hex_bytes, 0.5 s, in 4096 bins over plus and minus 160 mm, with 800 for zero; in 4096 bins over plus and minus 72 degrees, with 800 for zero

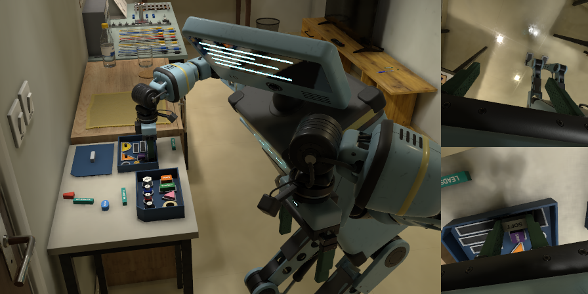R -239 823 1338, 0 100 0, 17 0 -98, 37. L 140 545 569, 0 100 0, -37 0 93, 110. Base. Camera 1641, 0 52 86, 100 0 0

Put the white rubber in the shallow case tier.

7FB80388E8007FB800C00800800800800800800000800800800
